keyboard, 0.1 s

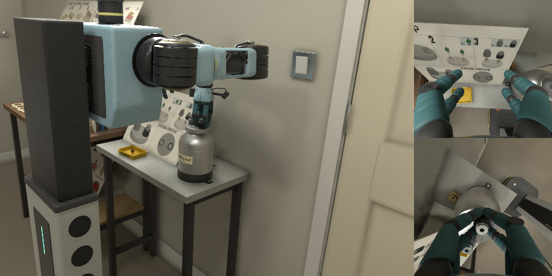R -1 365 1257, -2 100 0, -27 -1 -96, 0, tips 18 -8 132, 19 7 131, -19 11 131, -19 -15 132. L -173 292 1439, 37 85 38, 71 0 -70, 70, tips 19 43 131, 19 -43 131, -19 -43 131, -19 43 131. Base. Camera 588, 1 32 95, 100 -4 0

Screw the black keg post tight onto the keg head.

R> thumb 0 3 -2 index 0 -5 -2 middle 0 -5 -3 ring 0 5 -3
